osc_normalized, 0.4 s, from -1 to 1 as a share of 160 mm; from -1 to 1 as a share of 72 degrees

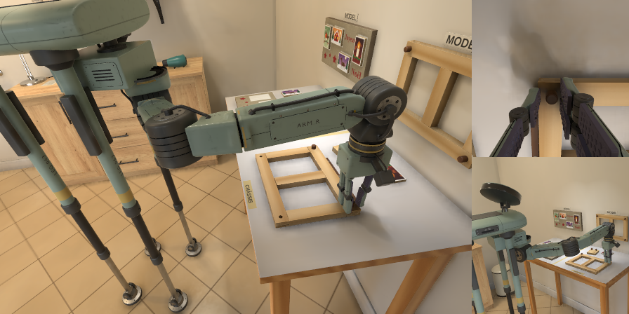R 771 -248 36, 0 0 -100, -97 -23 0, 23. Base. Camera 598 -685 478, -16 80 -58, 99 12 -10

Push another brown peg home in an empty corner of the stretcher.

[0.017, 0.047, 0.156, 0.000, 0.000, 0.000, 0.61, 0.000, 0.000, 0.000]
